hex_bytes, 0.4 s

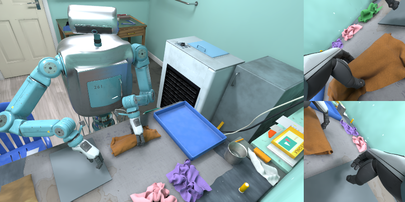R -198 761 439, 8 100 -3, 88 -9 -47, 30, tips 15 24 124, 21 69 125, 4 69 126. L -15 796 610, 2 100 -3, -53 4 84, 58, tips 15 -8 124, 21 -81 126, 4 -82 125. Base. Camera 814, 6 64 77, 100 -9 0

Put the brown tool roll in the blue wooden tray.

800800800800800800AFC8008008008008008008008008007FD7FC76D8008008008D280080080080080080080180C7F7800800800
